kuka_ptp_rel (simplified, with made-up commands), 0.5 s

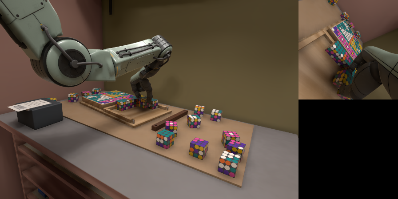R joints 27 25 77 37 -83 -94, 680 -167 71, 31 -16 -94, 46 89 0, 20, tips 21 29 149, 20 83 150, 8 54 76, -14 52 67. Torso joints 714. Base. Camera -70 -377 296, 93 23 -28, 25 -97 4

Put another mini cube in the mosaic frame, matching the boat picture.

PTP_REL {A1 -0.05, A2 0.33, A3 -2.51, A4 0.16, A5 1.77, A6 -1.29}
GRIP(22.9)
SET_thumb({thumb_x -1.3, thumb_y -14.8, thumb_z 2.2})
SET_index({index_x -1.6, index_y 12.6, index_z 2.6})
